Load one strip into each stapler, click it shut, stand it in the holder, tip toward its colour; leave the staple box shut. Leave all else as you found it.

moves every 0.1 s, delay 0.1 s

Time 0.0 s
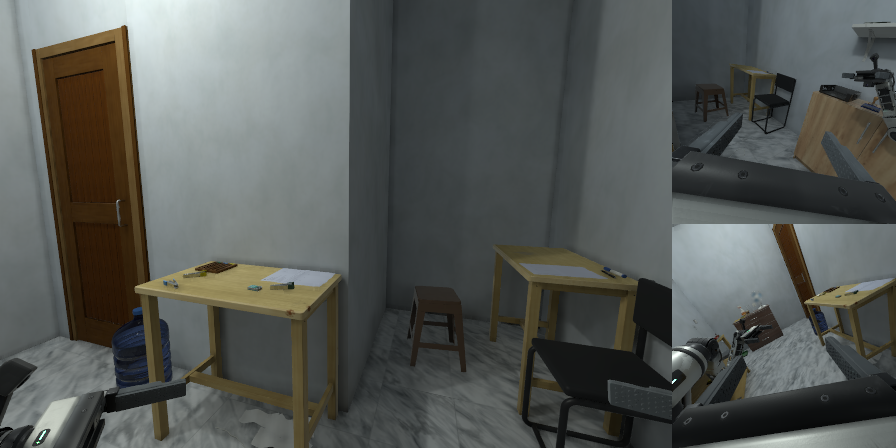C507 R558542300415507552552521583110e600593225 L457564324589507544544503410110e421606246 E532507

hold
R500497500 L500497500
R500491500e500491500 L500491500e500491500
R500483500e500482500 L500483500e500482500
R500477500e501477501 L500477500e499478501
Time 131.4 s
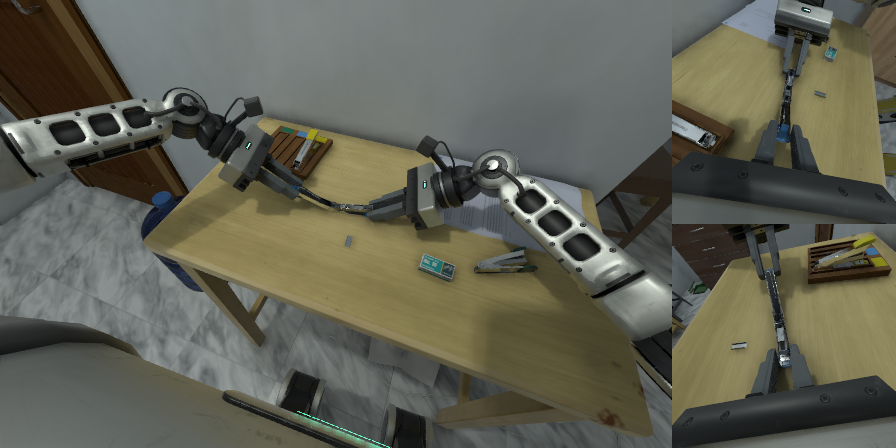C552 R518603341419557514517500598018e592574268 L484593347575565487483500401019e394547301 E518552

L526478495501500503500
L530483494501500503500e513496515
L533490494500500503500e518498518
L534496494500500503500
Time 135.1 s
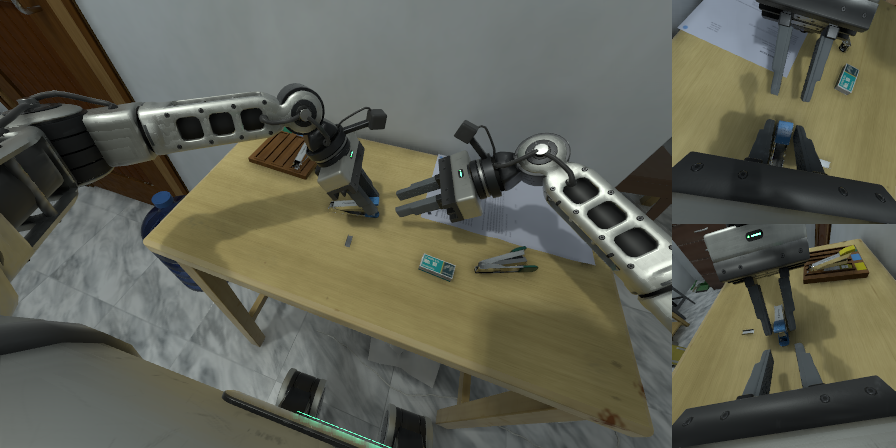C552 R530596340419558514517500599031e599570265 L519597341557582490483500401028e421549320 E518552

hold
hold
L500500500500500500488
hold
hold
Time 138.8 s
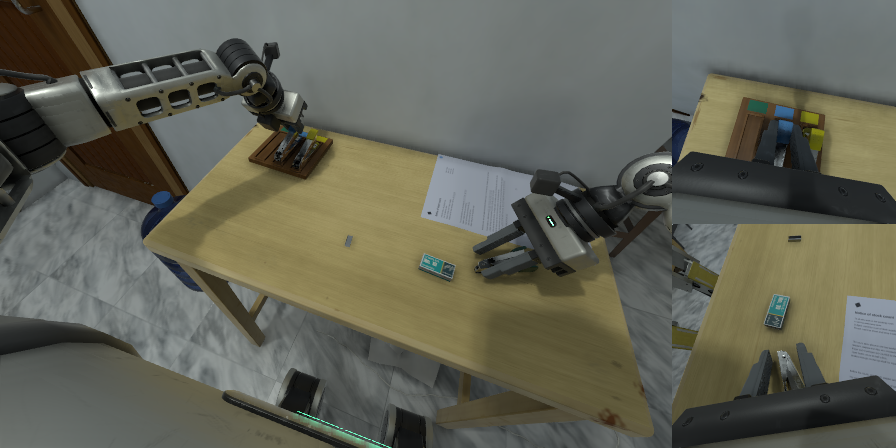C552 R561601311443582499498500600035e618561244 L478593395524582553591500459018e412543317 E518552

hold
hold
L500501500
R500500500500500500495 L500501500499500500510
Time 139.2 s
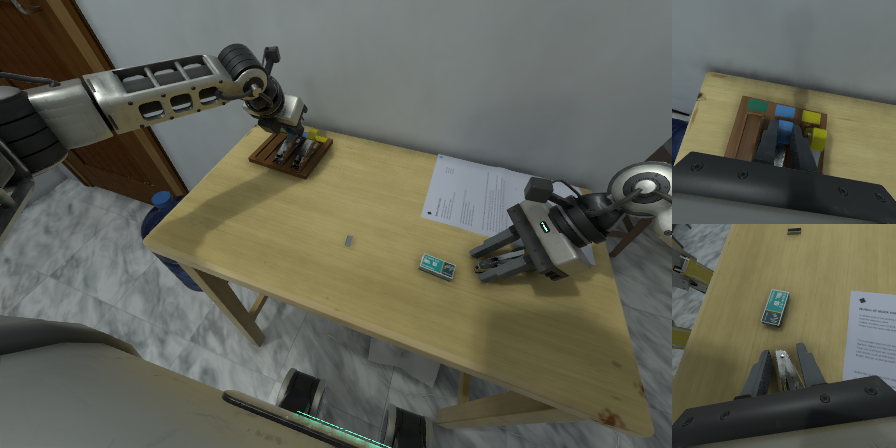C552 R561603311442582499498500600035e618561244 L478594395524582553591500459018e412543317 E518552

hold
R500500500500500500495 L500500500
hold
R500500500500500500495
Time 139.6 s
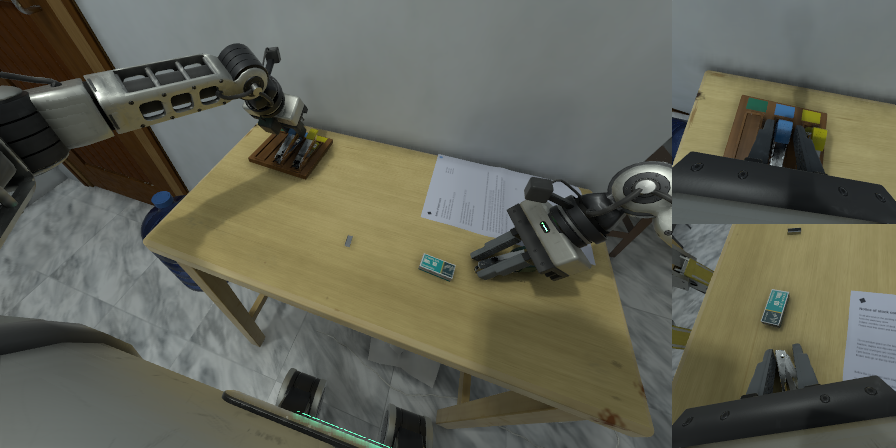C552 R561603311442582499498500600025e618561244 L478594395524582552591500459028e412543317 E518552

hold
R500500500500500500495
hold
R500500500500500500495
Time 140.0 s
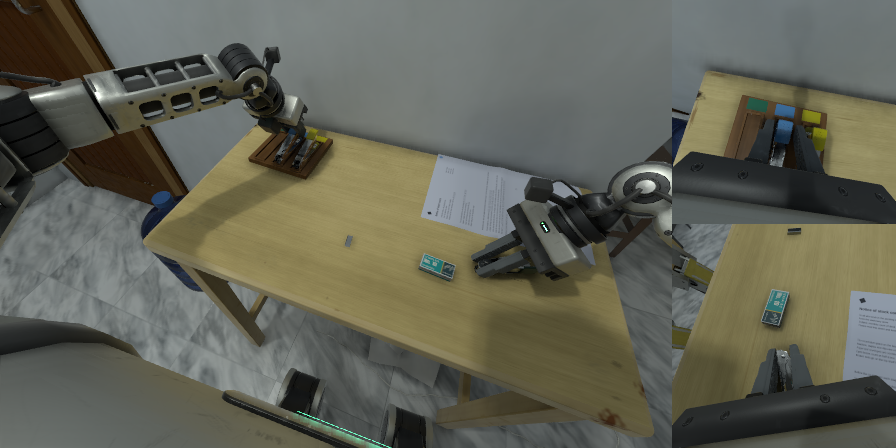C552 R561603311442582499498500600017e618561244 L478594395524582552591500459028e412543317 E518552

hold
R500500500500500500495
hold
hold
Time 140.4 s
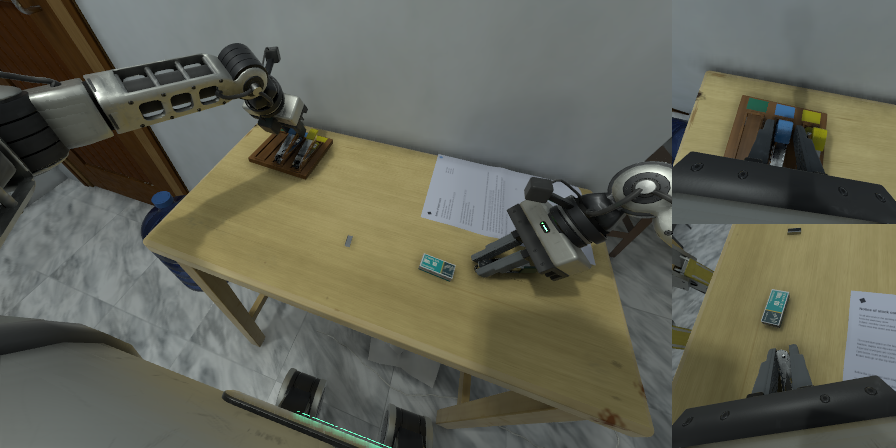C552 R561603311442582499498500600016e618561244 L478594395524582552591500459028e412543317 E518552

R500491500 L501490500
R498482502501499500500 L503481498e499489502
R489480508505497502500 L513479492497504497500
R477484515510495505500 L526484485492508494504
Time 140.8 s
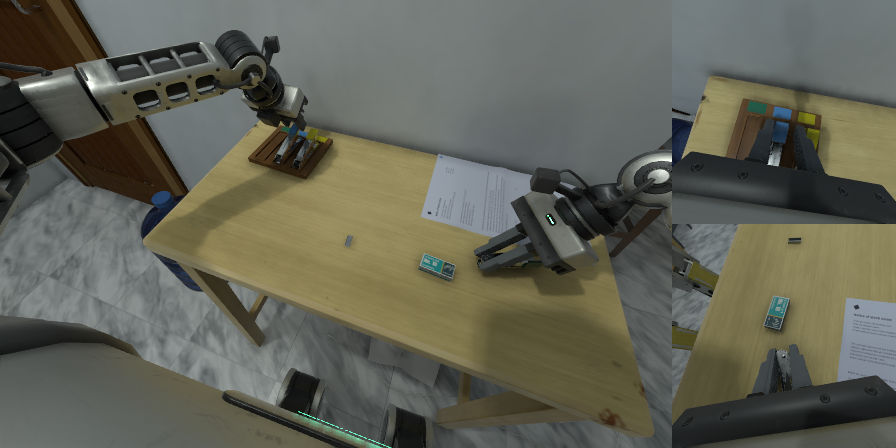C552 R560598312442582500497498600016e618560245 L479588395524582552591499459028e412541318 E518552

R464489524517492507500 L541490477488513491500
R454492530523489509500 L551493469485516488500
R449493534525489510500 L556494465484518486500
R448492534525489511500 L557493465483518486500
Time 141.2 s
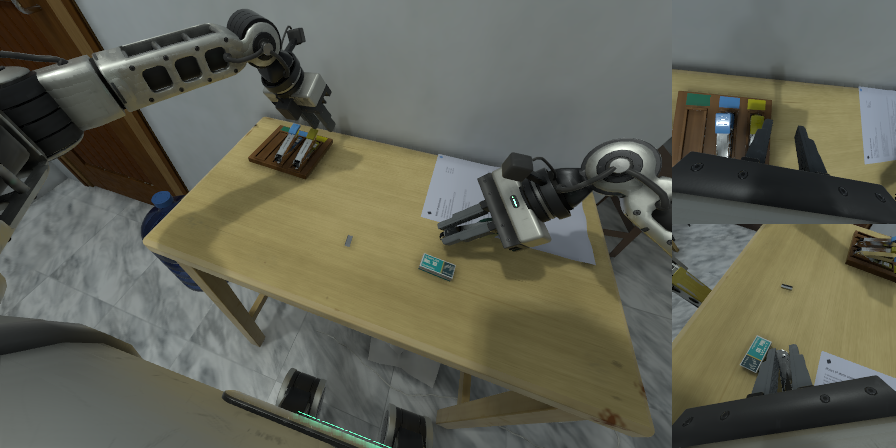C552 R543593323432572512485470594016e613564251 L498584383546584528579476443032e417540320 E518552

R448492534525489511500 L557493465483518486500
R448492534526489511500 L554493465484518486500
R448492533526488511500 L543496470487514489500
R452493530524489510500 L531500476491510492500
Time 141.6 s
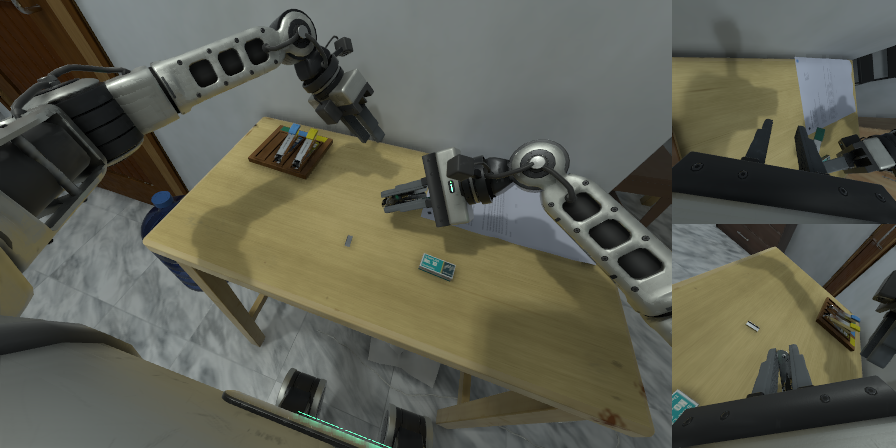C552 R520590338418553523478435573016e600573261 L522581368566575493554447434032e430545324 E518552

R470496519515494506500 L517506482495505496500
L506510488
L501507493
R501500500 L499503498500500500500
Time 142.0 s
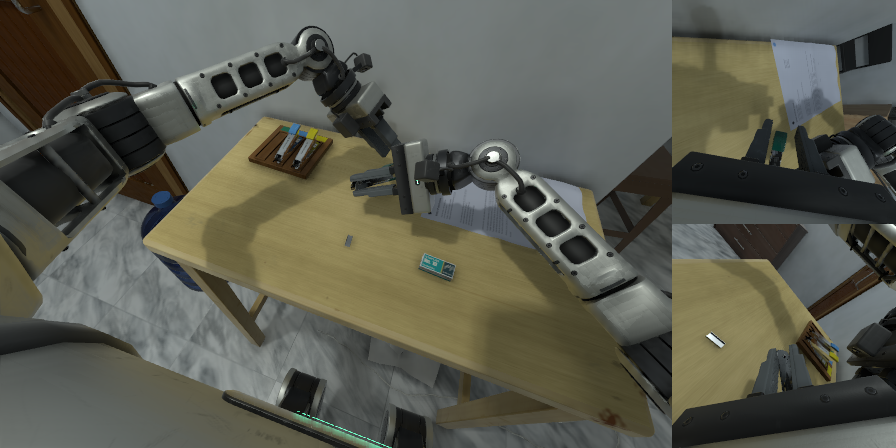C552 R509588344413542525478421558016e589576267 L529584361568571484547440435032e435549325 E518552

hold
R500500500
L500501499
L501507494500500499500
L501512489500501499500
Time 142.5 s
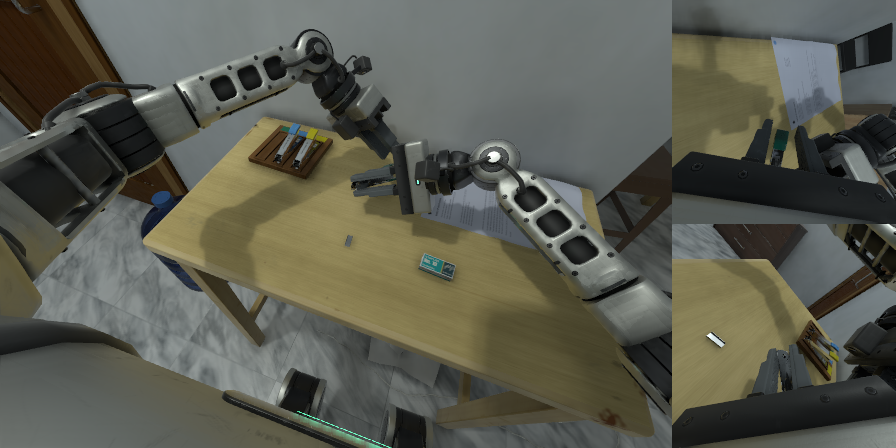C552 R509588344413542525478421558016e589576267 L528584361569571484547440435032e435549324 E518552

L501509492
L500503497
hold
hold
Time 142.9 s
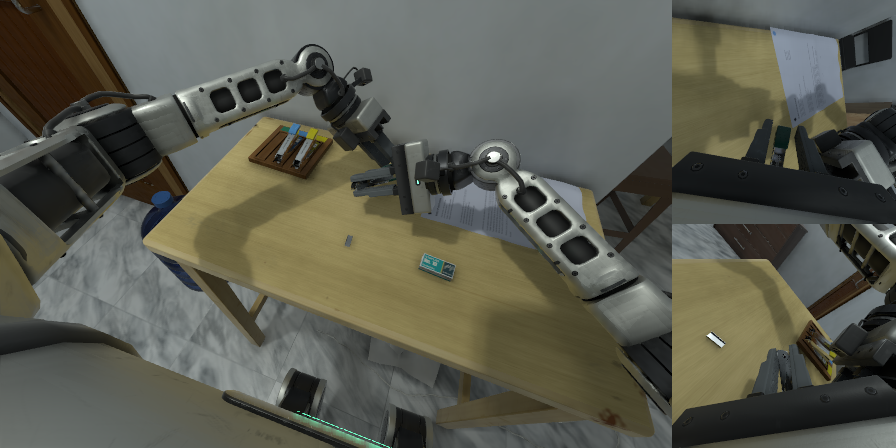C552 R509588344413542525478421558016e589576267 L529587358569570483546440434032e433552323 E518552

L501500500499500500495
hold
L500499500500500500495
hold
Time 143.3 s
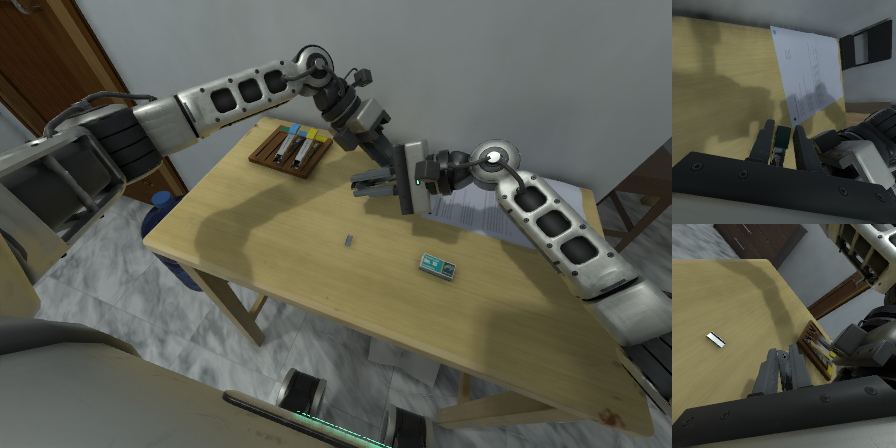C552 R509588344413542525478421558016e589576267 L529588358569570483546439435027e434552323 E518552

L500500500500500500495
hold
L500500500500500500496
hold
hold
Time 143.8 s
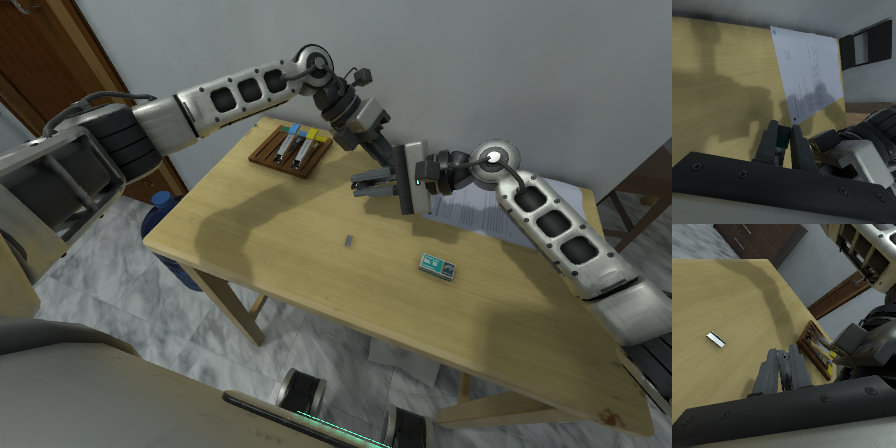C552 R509588344413542525478421558016e589576267 L529587358569570483546439435018e434552323 E518552

hold
R500500500500500500516
hold
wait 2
R506497498
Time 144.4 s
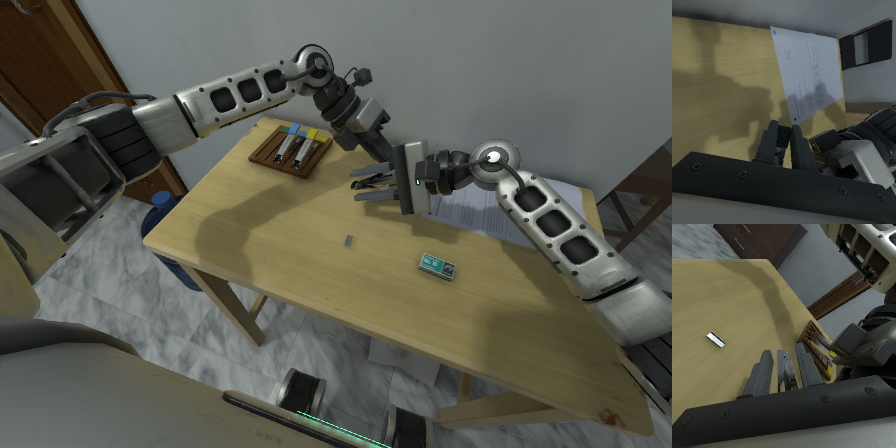C552 R509588344413542525478421558032e589576267 L529587358569570483546440435018e433552323 E518552

R517493495
R528492490496502500500 L498501495506506499500
R537495483489505501500 L493504486517515496500
R541501480481508501500 L490506480524522495500
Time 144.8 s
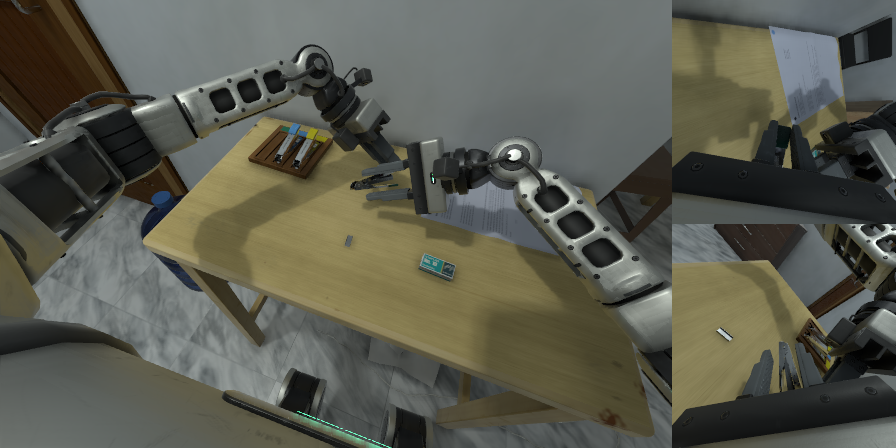C552 R516586342413543525479423560032e594575264 L528588357569571483543442431018e433552323 E518552

R540508480473512501500 L489506479526524495500
R530514486468514502500 L490505480526524495500
R516518495467515502500 L490505480525524494500
R500521505468515501500 L491506482522521495500
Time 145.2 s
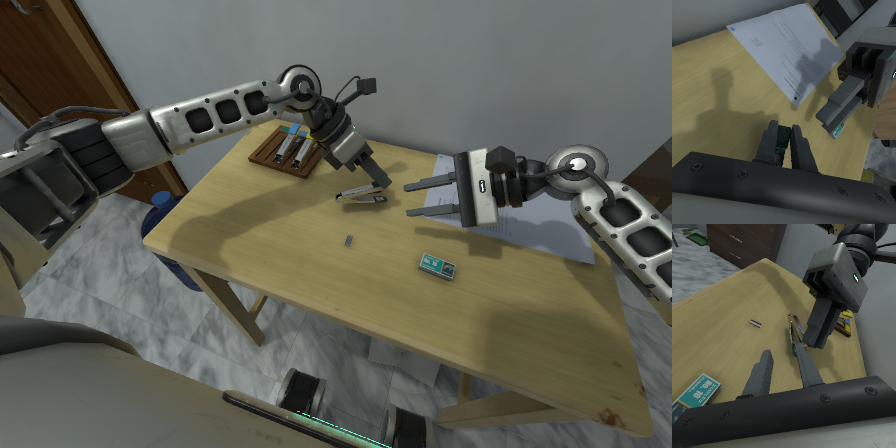C552 R533589334416550522493451587032e605572256 L524590348569571487510473404018e423554319 E518552

R486523514469514501500 L493508486517516497500
R476522517475511501500 L495508491511511498500
R474517515485507501500 L498509496505505499500
R475512510493504500500 L499508499
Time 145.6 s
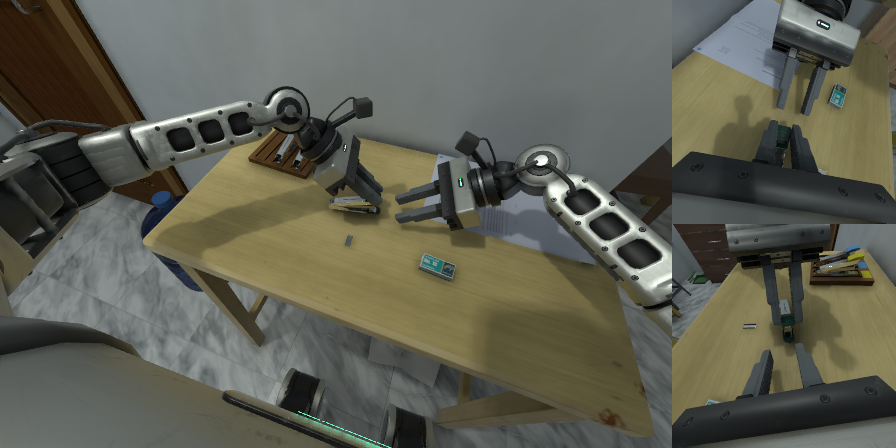C552 R528598339419557514513494599032e599571264 L521593342570571488484499401018e418556316 E518552

R477509506
R483505504
hold
R499500500
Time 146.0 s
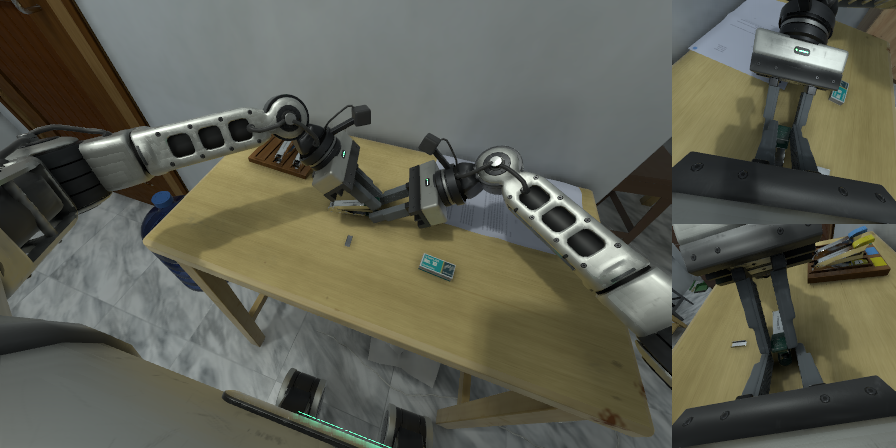C552 R519603342419558513516500599032e592572269 L521595341570571489483500401018e418557316 E518552

hold
hold
R500500500500500500495
hold
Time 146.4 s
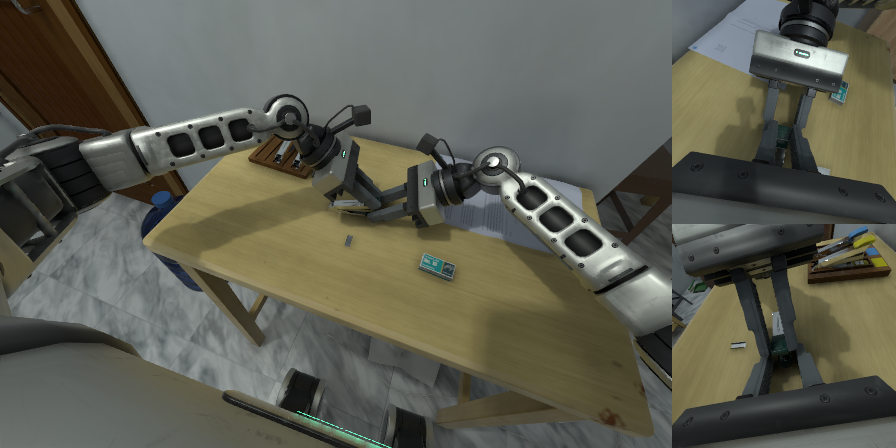C552 R518603342419558514517500599032e592573269 L521595341570571489484500401018e418557316 E518552

R500500500500500500495
hold
R500500500500500500495
hold
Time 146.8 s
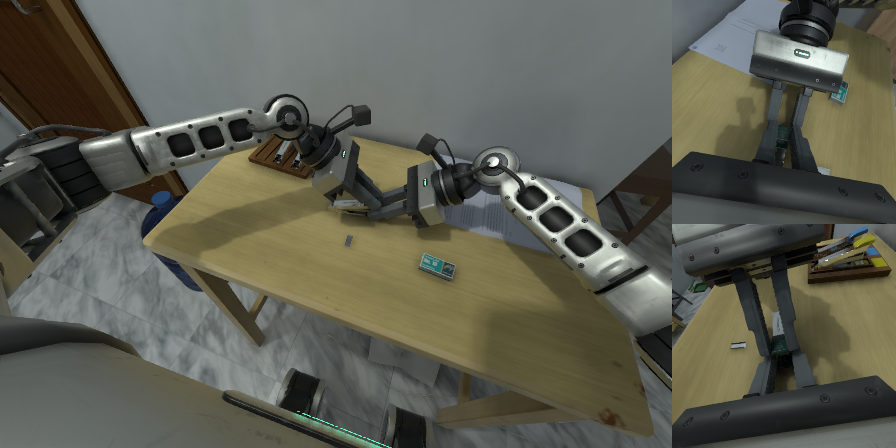C552 R518603342419558514517500599022e592573269 L521595341570571489484500401018e418557316 E518552

R500500500500500500495
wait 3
L499498500
L498495500500500499500
L496490501
L494488501
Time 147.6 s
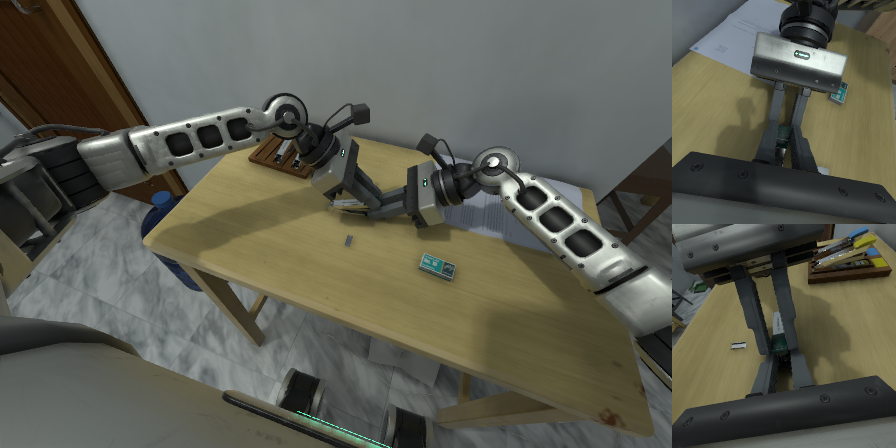C552 R518602342419557514516500599018e592573268 L520595341570570489484500401018e417557315 E518552

L495491501
R501501500 L498497500500500500500
hold
hold
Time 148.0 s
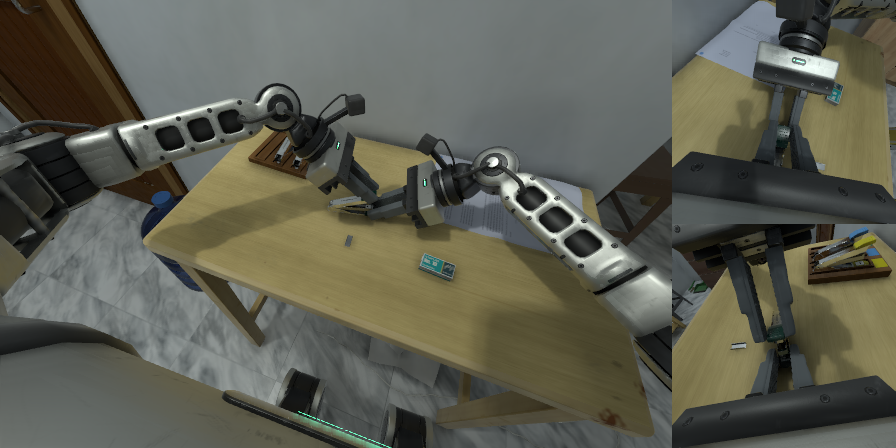C552 R518602342419557514516500599018e592573269 L519591342571570489484501401018e416555315 E518552

L492491502500501499509
L483483503499501498500
L476481504499500498500
L471484505500500498509
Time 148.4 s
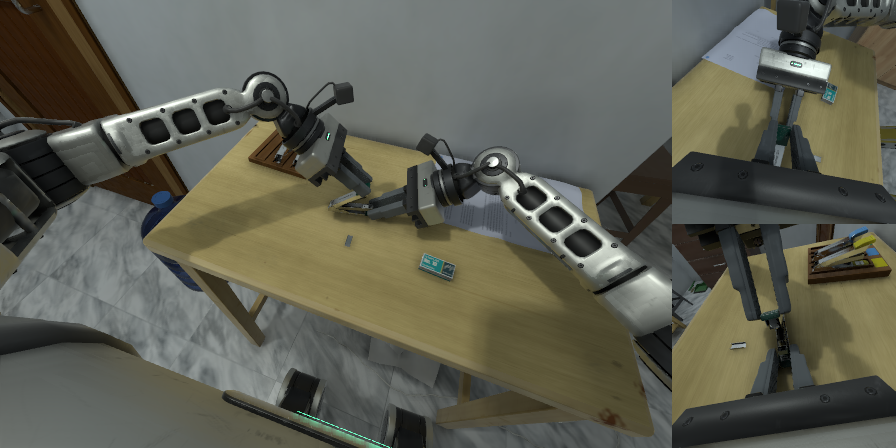C552 R518603342419557514517500599018e592573269 L514586343573568488483500401019e413554314 E518552

L467489506500500498500
L465494506499500498500
L465501506499500497500
L465508506499500497500
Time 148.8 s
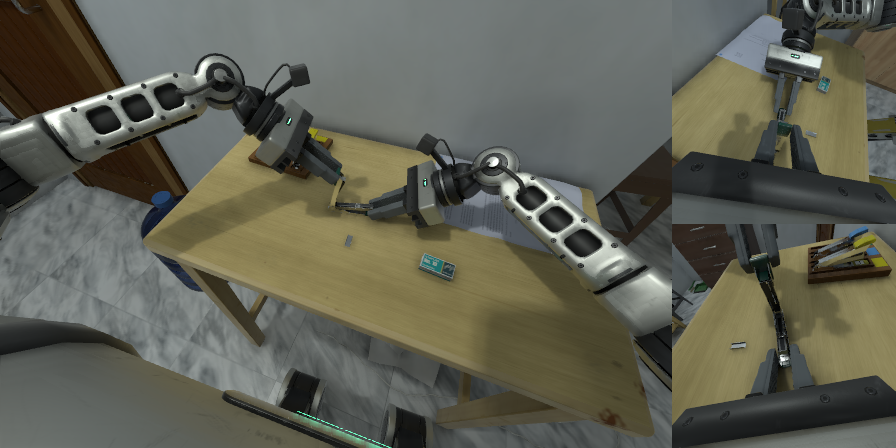C552 R518603342419557513517500599018e592573269 L500582345575565488483500401019e403551308 E518552

L467515506499500498500
L472520505500500498500
L477524504500500498500e491499490
L482526503499500498500
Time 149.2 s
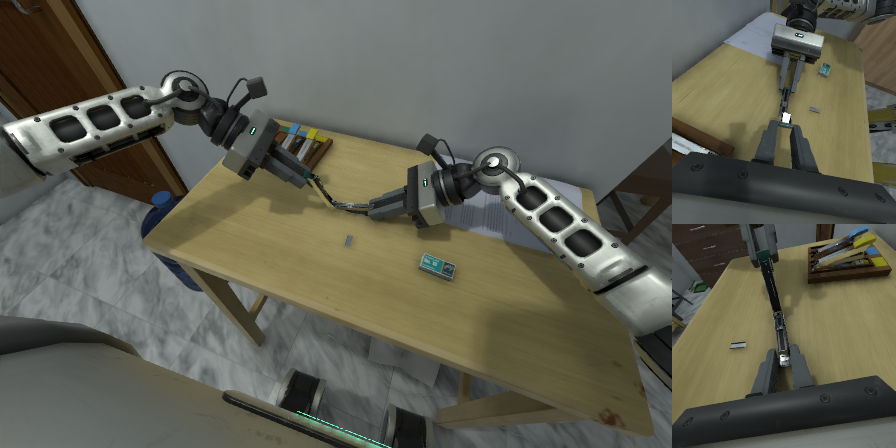C552 R518603342419558514517500599018e592573269 L486588347578561487483501401019e396550301 E518552

L488524502
L493520501500500499500
L497512500
hold
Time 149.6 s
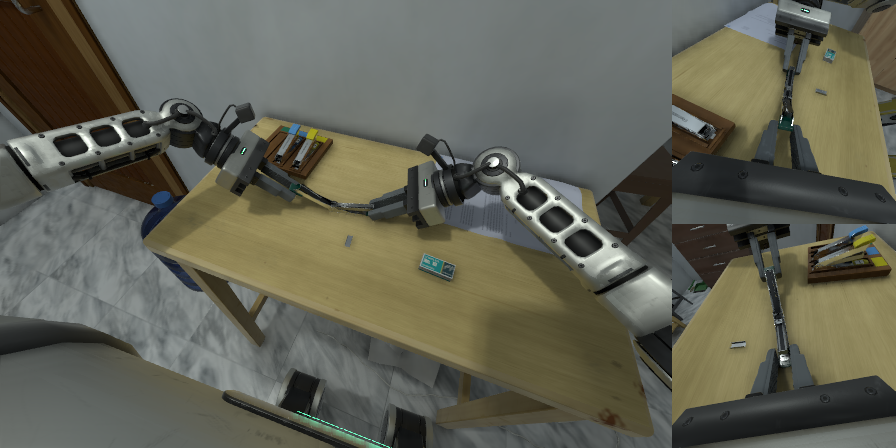C552 R518603342419558513516500599018e592573268 L481598348580559487484500401019e394552299 E518552

hold
hold
L501500500500500500514
hold
hold
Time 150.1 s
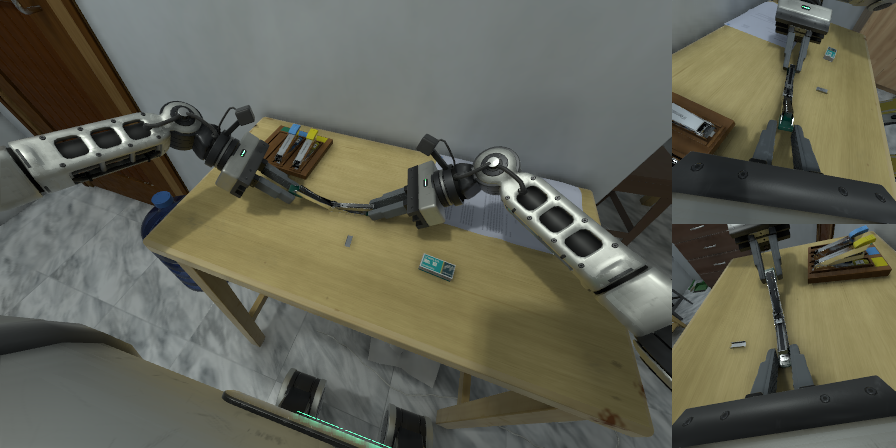C552 R518603342419558513516500599018e592573269 L481598348579559487484500401033e394552299 E518552

hold
L501495500
L501488500
L505486495500501502500
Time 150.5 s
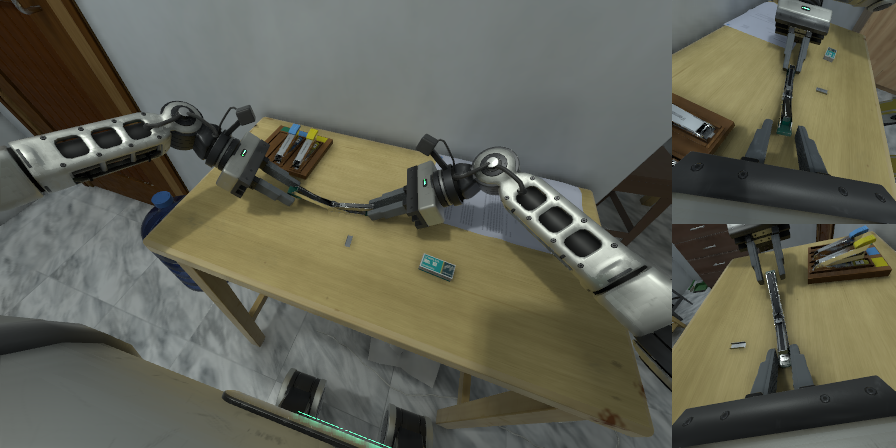C552 R518603342419558513516500599018e592573269 L481597348579559487484500401033e394552299 E518552

L514490486501502505500
L525498477502503508500
L535504467502504512500
L541507462503505514500
